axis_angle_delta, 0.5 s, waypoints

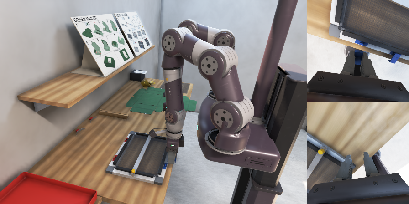R 294 -200 79, 1 0 -100, -64 -77 -1, 32. L 241 84 67, -1 1 -100, 13 -99 -1, 20. Base. Camera 171 786 681, 20 -88 -44, -97 -24 4

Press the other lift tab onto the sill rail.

right position: 0.0 0.0 0.0; rotation: 0.15 0.16 0.98 0.1
left position: -0.2 -0.5 -2.3; rotation: -0.07 0.01 -1.00 6.8; gripper: 0.0
base: 0.0 0.0 0.0
